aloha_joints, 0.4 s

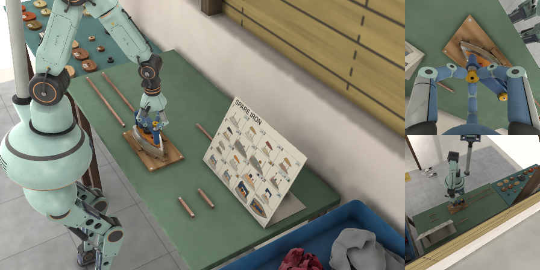R joints 34 10 131 8 32 -145, 279 -192 144, 0 0 -100, -25 97 0, 20, tips 0 -19 132, 16 8 131, -16 8 132. Torso joints 276. Base. Camera -293 -1497 1246, 40 67 -63, 86 -51 0
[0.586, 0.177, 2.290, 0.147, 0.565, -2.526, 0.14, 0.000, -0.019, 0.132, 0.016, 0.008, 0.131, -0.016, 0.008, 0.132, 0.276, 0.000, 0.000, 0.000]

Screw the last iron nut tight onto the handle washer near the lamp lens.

[0.584, 0.194, 2.295, 0.152, 0.544, -2.529, 0.04, 0.000, -0.015, 0.130, 0.011, 0.005, 0.128, -0.009, 0.005, 0.128, 0.276, 0.000, 0.000, 0.000]
